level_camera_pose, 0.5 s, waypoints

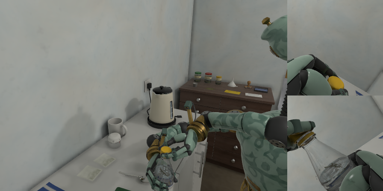R 72 416 403, 63 8 -77, -78 1 -63, 27, tips 7 18 102, 17 58 104, 2 57 106. L 52 323 421, -95 30 -10, -11 1 99, 8, tips 15 -25 104, 14 -53 104, 5 -39 56. Camera 552, 0 34 94, 100 1 0
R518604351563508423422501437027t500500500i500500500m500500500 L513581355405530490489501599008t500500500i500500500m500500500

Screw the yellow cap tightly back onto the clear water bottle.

R518604351563509423422502437013t511544478i499467486m502482492 L513581356406530516517500599000t504463478i506534479m500501499
